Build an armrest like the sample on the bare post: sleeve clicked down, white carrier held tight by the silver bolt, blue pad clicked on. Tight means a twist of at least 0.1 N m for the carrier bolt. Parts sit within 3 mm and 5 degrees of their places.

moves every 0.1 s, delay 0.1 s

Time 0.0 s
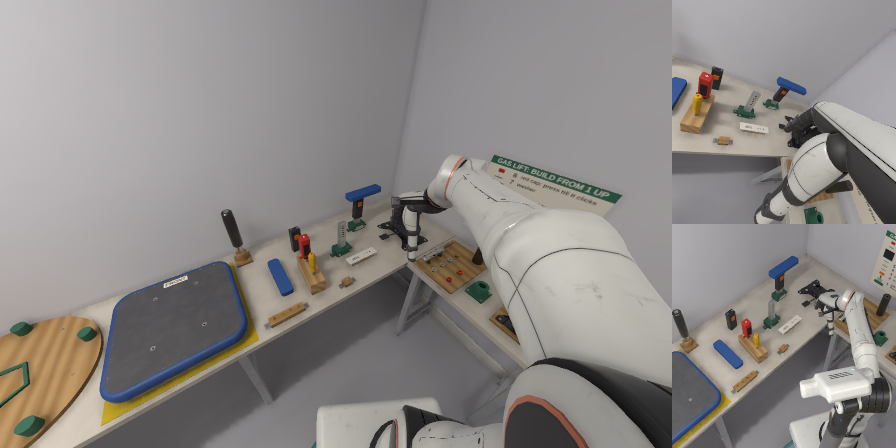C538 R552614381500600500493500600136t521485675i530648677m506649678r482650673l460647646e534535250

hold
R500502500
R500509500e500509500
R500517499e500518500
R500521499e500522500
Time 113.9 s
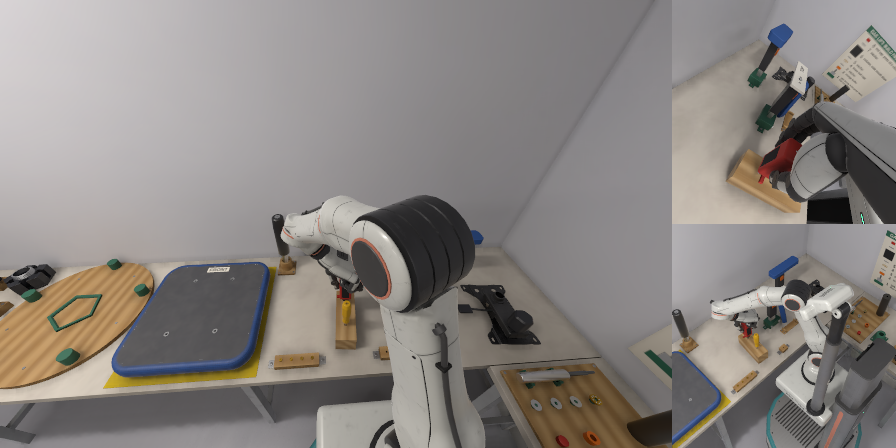C538 R509661373500600499600500496035t520538676i533594678m509595677r485561579l469560572e519542294

R501500499t502522494i499489497m500490496
Rt500501500i500499500m500499500
Rt500499500i500501500m500501500
Rt500499500i500502500m500501500
R500499499t500499500i500502500m500502500
R500498499t500498500i500503500m500503500
R501493499t500491500i500509500m500509500r500497504l501497503
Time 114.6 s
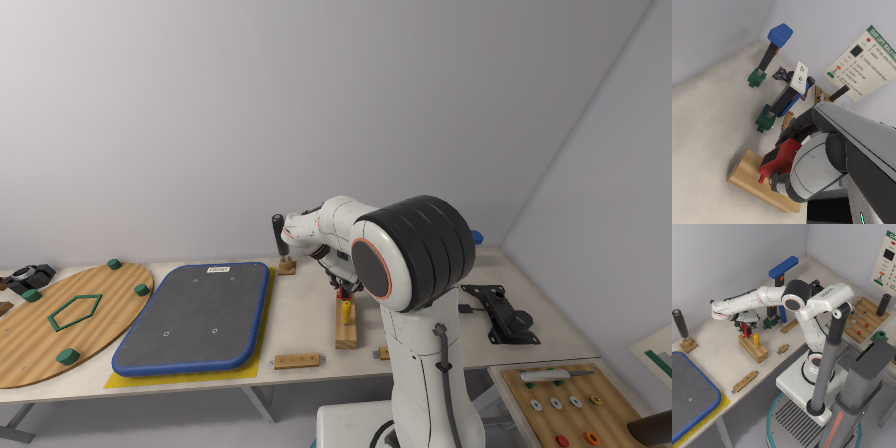C538 R509661373500600499600500496041t520535677i534597678m509597678r485561579l469560572e519542294

R501486499t501487500i500514500m500514500r501495505l500498504
R501477500t501485500i500517500m500517500r500499507l501497508
R502471500t501487500i500514500m500513500r500499505l501500505
R504464500500499501500i500507500l501499503
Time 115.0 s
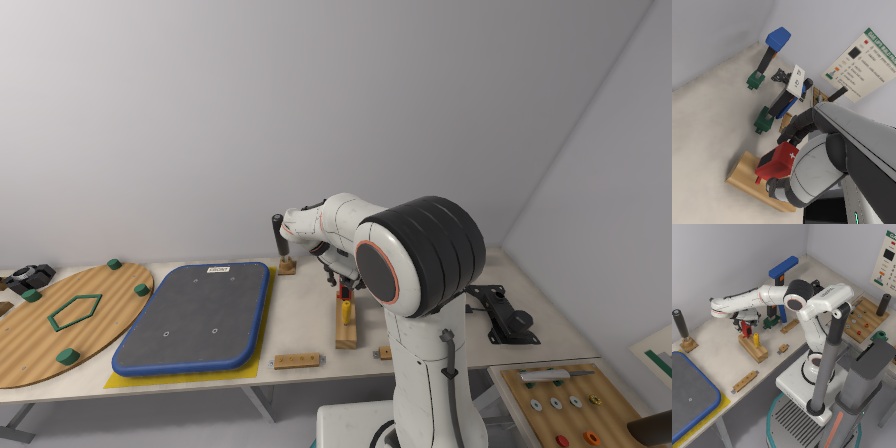C538 R509657372500600499600500496062t521525677i534608678m509608678r486557584l469557576e521541292

R509461499500498504500r500500503l500500502
R523464497501495509500r500500503l500500502
R537471495502492515500r500500503l501500502
R547479493504491517500r500500503l501500502
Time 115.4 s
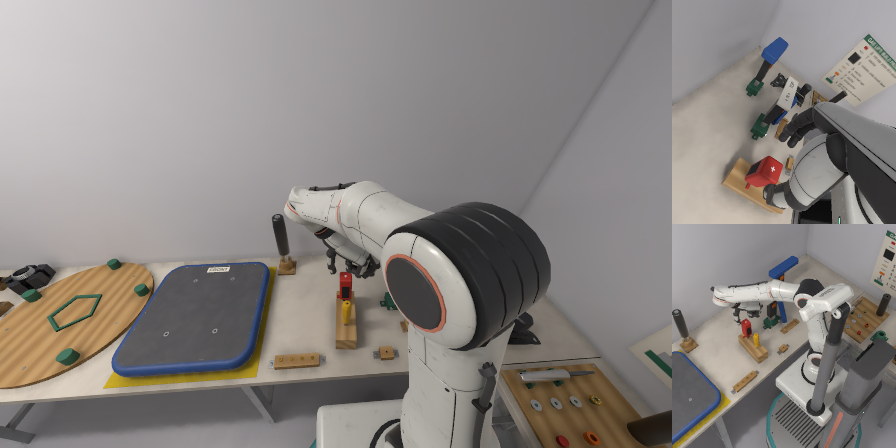C538 R512642372495600499600505499082t521515677i534618678m509618678r486557589l469556581e528537281

R550484493505491517500r500500503l501500502
R549489492505491516500r500500503l500500502
R547493491505491514500l500499502
R545496491506492513500
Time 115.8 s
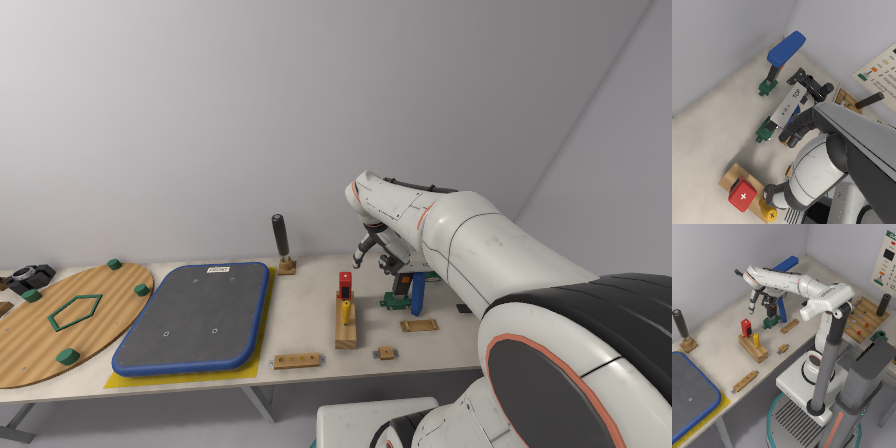C538 R532633370466594502593533516082t521515677i534618678m509618678r486557593l470556584e538535260

R544498491507493511500
R544500490509494510500l501500500
R543502489510494510500
R540504488510495509500
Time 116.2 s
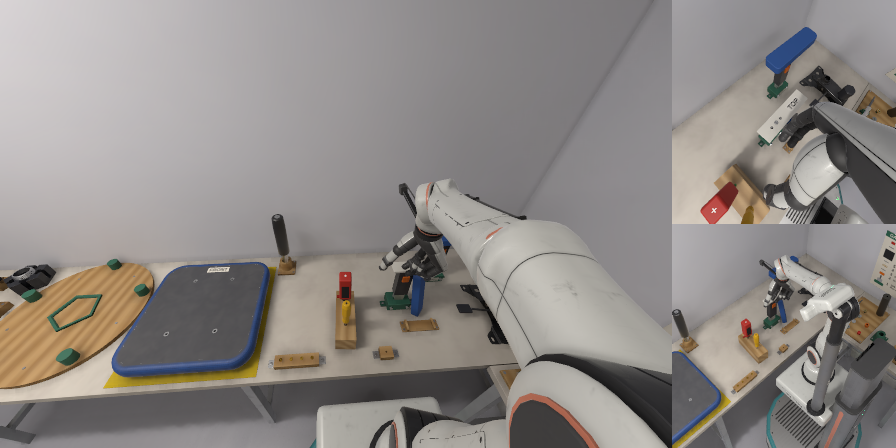C538 R550632366448585506582548531082t521515677i534618678m509618678r486557594l469555585e534535250

R536506488510496508500
R533508489511496507500
R531510489512497506500
R529512490512498505500
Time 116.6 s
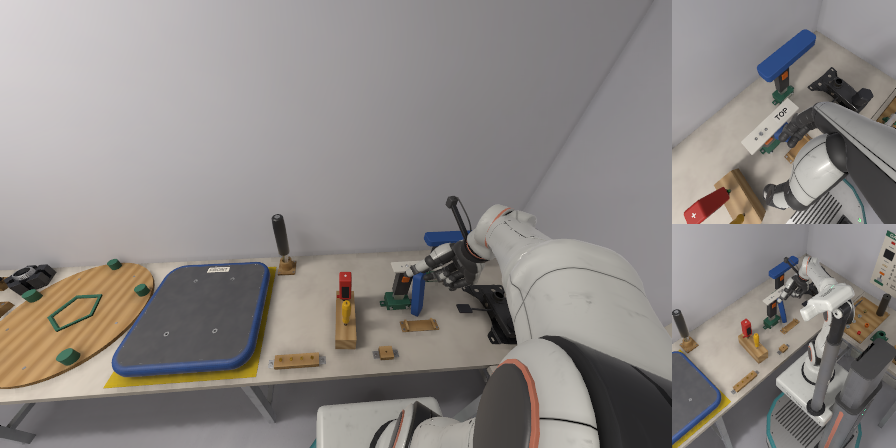C538 R565634362436575515572553545082t521515677i534618678m509618678r486557594l470555585e530535252

R527514491513498505500
R525516492513497505500
R524518493514498505500
R523520494514498505500
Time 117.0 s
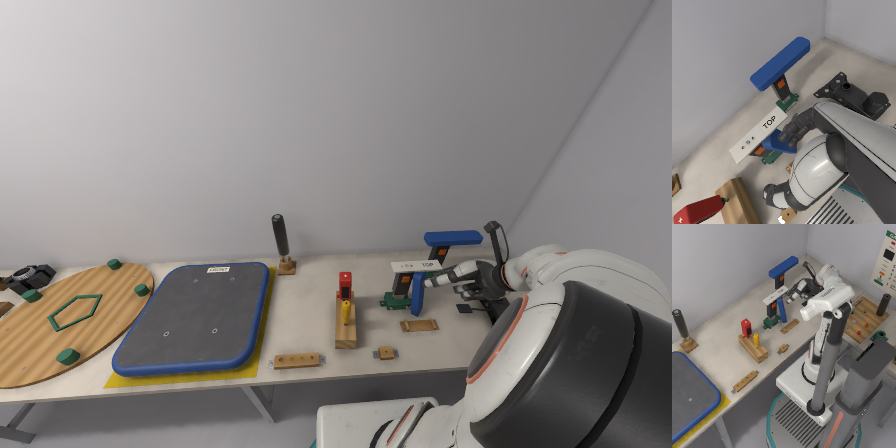C538 R577639359429565525565549558082t521515677i534618678m509618678r486557594l470555585e534535260

R521521496515499505500
R520523498517499505500
R518524500518499504500
R517526502519500504500
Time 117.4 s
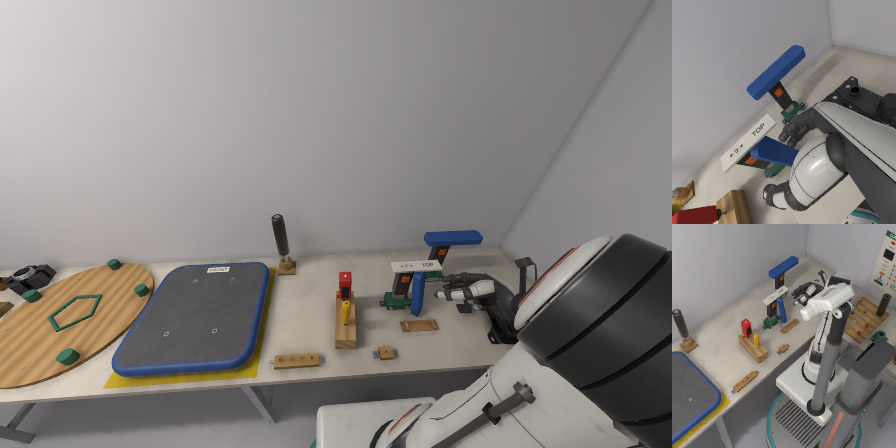C538 R586647358423552537559538571082t521515677i534618678m509618678r486557594l470555585e551536271

R513526505519500504500
R510526508519500504500
R507525510519501504500
R502525513519501504500
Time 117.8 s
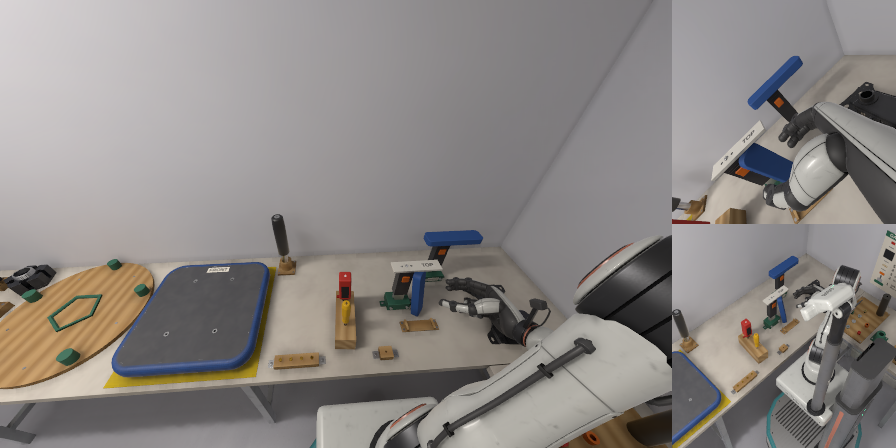C538 R593657360420535548557520580082t521515677i534618678m509618678r486557594l470555585e577546280

R497524516518501503500
R491518516512501502500
R486510513506501501500
R485504509
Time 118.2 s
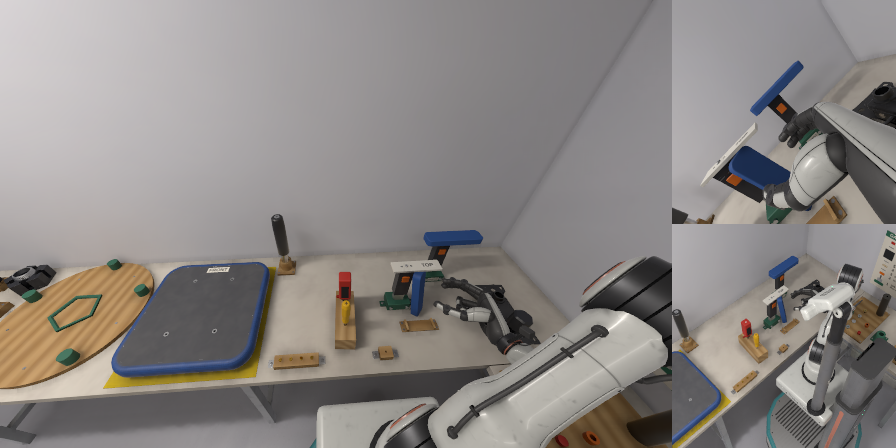C538 R593666367419519556557502582082t521515677i534618678m509618678r486557594l470555585e595562289

R488502506
hold
R497499501
hold
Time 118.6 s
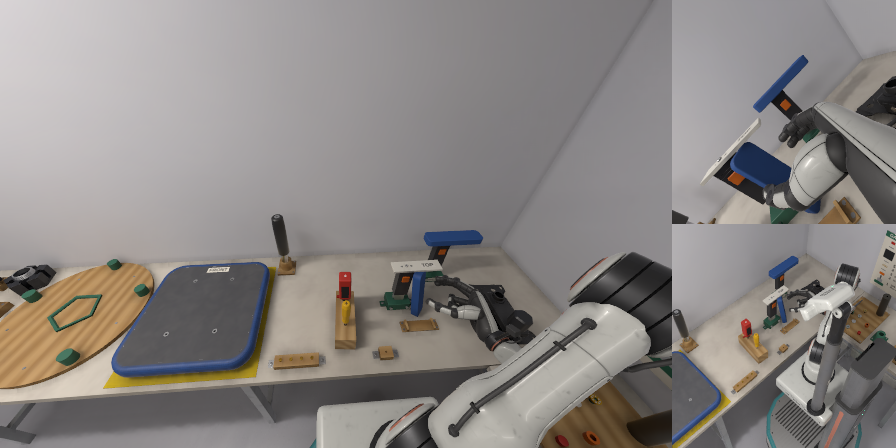C538 R589668370420518557558501582082t521515677i534618678m509618678r486557594l470555585e595563292

hold
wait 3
R498500500
hold
hold
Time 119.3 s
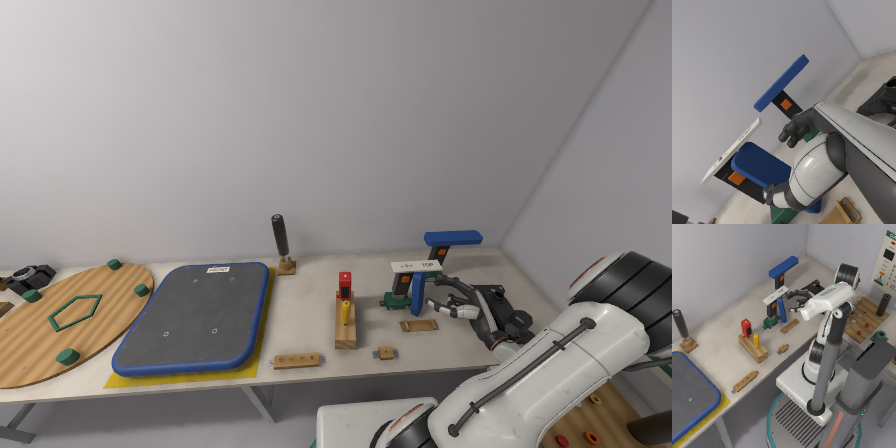C538 R588668370419518557558501582082t521515677i534618678m509618678r486557594l470555585e595563293

R498500500501500500500t500501500i500499500
R494501502t500505500i500495500m500495500
R489502505
R485502509501500500500t500505500i500495500m500495500
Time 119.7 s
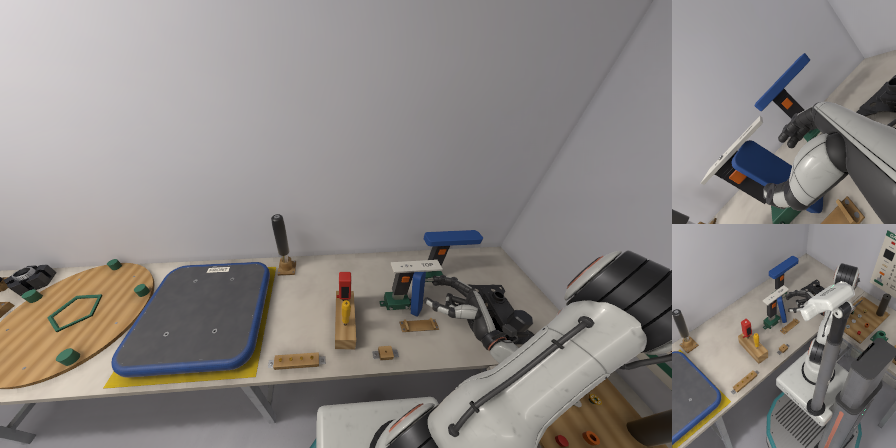C538 R587668371419517557558500582080t522516677i534617678m509618678r486557594l470555585e595563293

R482503511t500504500i500495500m500495500
R483503509t500504500i500495500m500495500
R487502507t500504500i500495500m500495500
R493501504t500504500i500495500m500495500
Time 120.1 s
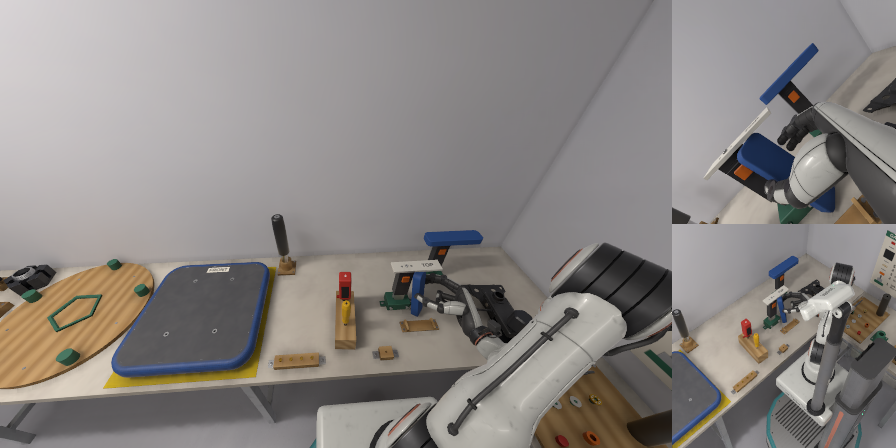C538 R580669375419517557558500582066t522522677i534609678m509609678r486557594l470555585e593564298

R496500502t500504500i500495500m500495500
R498500501t500504500i500495500m500495500
Rt500504500i500495500m500495500
Rt499499500i500495500m500495500
